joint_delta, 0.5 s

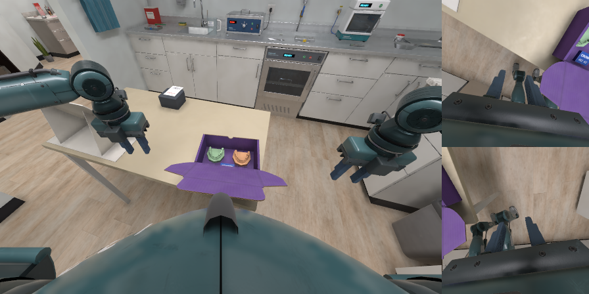R joints 76 86 -74 132 91 -92 57, 313 -332 992, -1 1 -100, -18 -98 0, 40. L joints 101 61 -100 118 94 -87 56, 401 249 1001, 1 -1 -100, 0 -100 1, 40. Torso joints 418. Base. Head 0 49. Camera 107 0 1344, 66 0 -75, 0 -100 0

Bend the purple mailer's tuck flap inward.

R500499500499500499500500 L500500500500500500500500 B517544427 E501500
